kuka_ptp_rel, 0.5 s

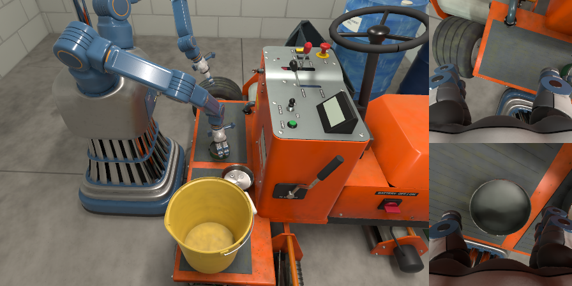R joints 14 104 24 66 83 -38 -38, 476 -14 76, 10 3 -99, 34 -94 0, 115, tips 0 -71 116, 15 70 117, -15 70 118. L joints 56 62 27 125 26 -50 28, 404 311 255, 44 16 -88, 34 -94 0, 115, tips 0 72 116, 15 -71 117, -15 -70 117. Torso joints 20. Camera 496 -996 1073, -3 70 -71, 100 5 0

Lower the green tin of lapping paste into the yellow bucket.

R: PTP_REL {A1 -0.24, A2 8.33, A3 1.30, A4 -13.01, A5 3.58, A6 1.14, A7 -8.71}
